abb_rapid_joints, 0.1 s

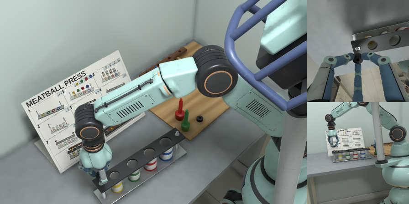R joints -42 33 78 -7 62 -165, 419 383 165, 0 0 -100, -87 -50 0, 21, tips 0 -18 146, 16 9 146, -16 10 146. Torso joints 239. Base. Camera -61 787 1128, 39 -57 -73, -83 -56 0
MoveAbsJ [-42.0,32.8,77.9,-6.9,62.4,-164.9], vmax, fine, tool0;
g_MoveTo 21.4;
Set_thumb [0.0,-18.4,145.8];
Set_index [16.1,9.3,145.9];
Set_middle [-16.4,9.8,145.6];
Set_torso [238.6];
Set_base [0.0,0.0,0.0];

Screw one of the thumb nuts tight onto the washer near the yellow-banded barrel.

MoveAbsJ [-42.0,33.2,78.3,-7.0,61.6,-164.7], vmax, fine, tool0;
g_MoveTo 7.0;
Set_thumb [0.0,-3.6,138.9];
Set_index [-2.6,-0.8,135.2];
Set_middle [0.7,-1.0,135.6];
Set_base [-0.1,-0.2,0.0];
